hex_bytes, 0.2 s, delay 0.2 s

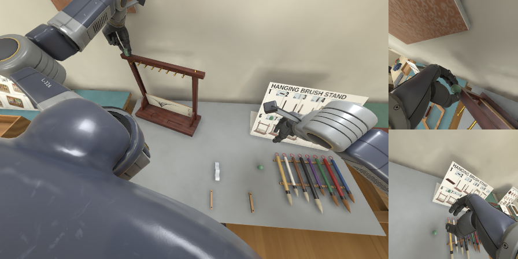R 293 394 228, -1 100 -1, 55 1 83, 28, tips 15 25 125, 24 68 126, 6 68 126, -10 40 66, -22 39 60. L -309 305 623, 0 100 0, 74 0 -67, 20, tips 16 -29 124, 24 -64 125, 7 -64 125, -10 -40 63, -21 -39 57. Base. Head 34 57. Camera 675, 0 84 54, 100 0 0

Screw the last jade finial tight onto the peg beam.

8017F97FD800800800B608008008008008008008008008008008008008008008008008017FB80A816CCBF758017D57F57FE8107FA8018167F68018017EA8017F37E9800800800800800
